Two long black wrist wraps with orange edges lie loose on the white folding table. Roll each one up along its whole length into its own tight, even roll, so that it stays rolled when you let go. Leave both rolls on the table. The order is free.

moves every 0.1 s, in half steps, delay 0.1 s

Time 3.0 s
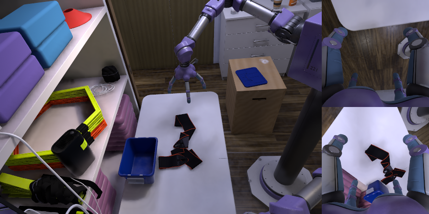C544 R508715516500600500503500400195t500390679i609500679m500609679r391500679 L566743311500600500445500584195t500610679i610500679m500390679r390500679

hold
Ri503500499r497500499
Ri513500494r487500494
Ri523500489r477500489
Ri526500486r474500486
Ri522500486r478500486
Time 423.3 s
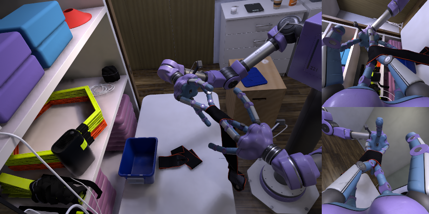C544 R524644401554514417416509447000t500489682i616500677m500507682r385500677 L535646385445509583576547545000t500510682i616500677m500491683r384500677

R500498500511504483500 L500490500529492436500
R500496500525506464500 L500494500533492439500
R500496500532508451500 L500494500538490443500
R498496498536508445500 L498494500538488443500
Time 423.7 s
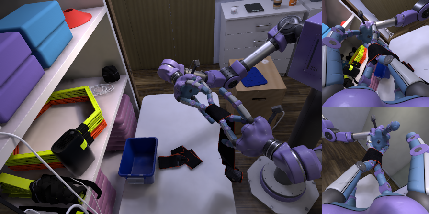C544 R524644401554514417418530452000t500489682i616500677m500507682r385500677 L535644385446516583584498555000t500510682i616500677m501491683r384500677

R498498498530508451500 L498496500532490451500
R500496498523506464500 L500496500525494464500
R500500500515504481500 L500498500515496481500
hold
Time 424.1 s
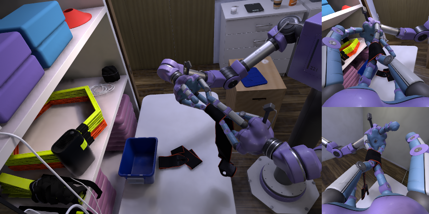C544 R524643400554513417429561464000t500489682i616500677m500507682r385500677 L535644385446516583574462556000t500510682i616500677m501491683r384500677

hold
R500500500 L500500500500500500500
hold
R500500500500500498500
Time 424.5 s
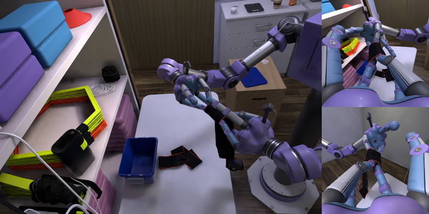C544 R524643400554514417431564466000t500489682i616500677m500507682r385500677 L535643385446516583572459555000t500510682i616500677m501491683r384500677

hold
R500500500
hold
hold
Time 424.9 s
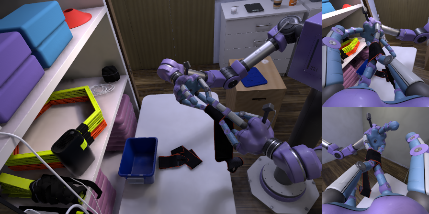C544 R524643400554513417431564466000t500489682i616500677m500507682r385500677 L535643385446516583572459555000t500510682i616500677m501491683r384500677

hold
hold
hold
hold
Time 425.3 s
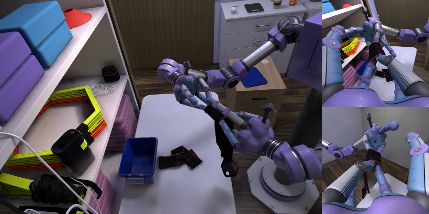C544 R524643400554514417431564466000t500489682i616500677m500507682r385500677 L535643385446516583572459555000t500510682i616500677m501491683r384500677

hold
hold
hold
hold
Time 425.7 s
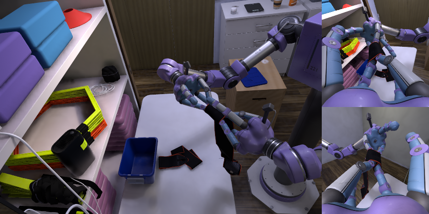C544 R524643400554514417431564466000t500489682i616500677m500507682r385500677 L535643385446516583572459555000t500510682i616500677m501491683r384500677

hold
hold
hold
hold
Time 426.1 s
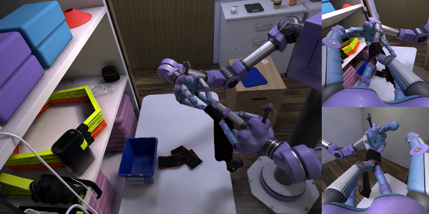C544 R524643400554514417431564466000t500489682i616500677m500507682r385500677 L535643385446516583572459555000t500510682i616500677m501491683r384500677

hold
hold
hold
hold
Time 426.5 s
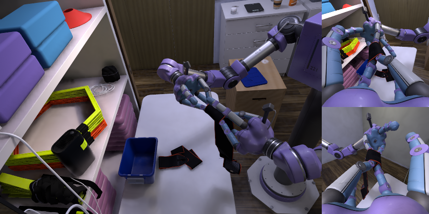C544 R524643400554514417431564466000t500489682i616500677m500507682r385500677 L535643385446516583572459555000t500510682i616500677m501491683r384500677

hold
hold
hold
hold
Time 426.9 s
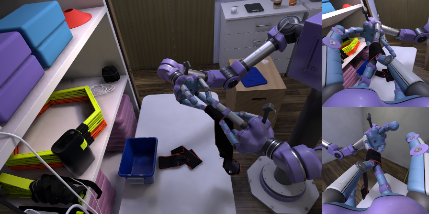C544 R524643400554514417431564466000t500489682i616500677m500507682r385500677 L535643385446516583572459555000t500510682i616500677m501491683r384500677

hold
hold
hold
hold
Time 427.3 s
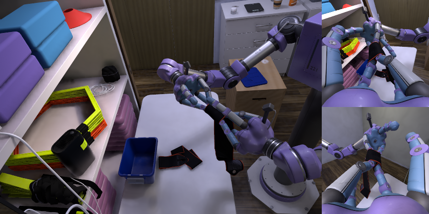C544 R524643400554514417431564466000t500489682i616500677m500507682r385500677 L535643385446516583572459555000t500510682i616500677m501491683r384500677

hold
hold
hold
hold
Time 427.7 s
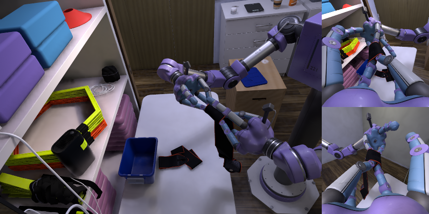C544 R524643400554514417431564466000t500489682i616500677m500507682r385500677 L535643385446516583572459555000t500510682i616500677m501491683r384500677

hold
hold
hold
hold
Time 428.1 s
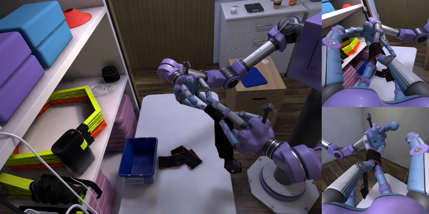C544 R524643400554514417431564466000t500489682i616500677m500507682r385500677 L535643385446516583572459555000t500510682i616500677m501491683r384500677

hold
hold
hold
hold
